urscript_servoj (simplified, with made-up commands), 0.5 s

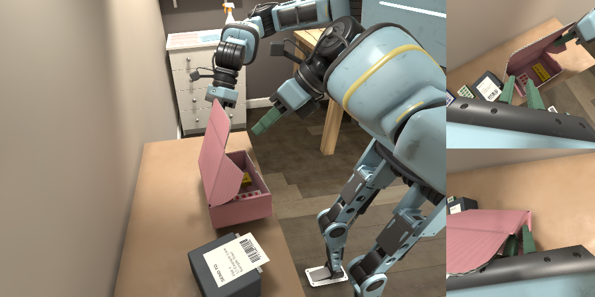R joints 81 50 -82 111 65 -58 52, 497 -169 165, 38 34 -86, 25 -93 -25, 10. L joints 93 31 -82 130 49 -86 49, 423 36 281, 58 -26 -77, -66 -70 -26, 24. Torso joints 502. Base. Camera 584 481 579, -14 -79 -60, -97 22 -6
right: servoj([1.4193, 0.8796, -1.4351, 1.9316, 1.1285, -1.0207, 0.9005])
right: rq_move(231)
left: servoj([1.6218, 0.5357, -1.4326, 2.2620, 0.8528, -1.4959, 0.8521])
left: rq_move(198)
set_torso([0.502])
set_base([0.000, 0.000, 0.0000])

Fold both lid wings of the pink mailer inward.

right: servoj([1.3211, 0.7573, -1.3474, 1.4646, 1.7133, -0.9249, 0.1443])
right: rq_move(240)
left: servoj([1.6905, 0.5402, -1.4360, 2.1866, 0.9912, -1.3012, 0.4428])
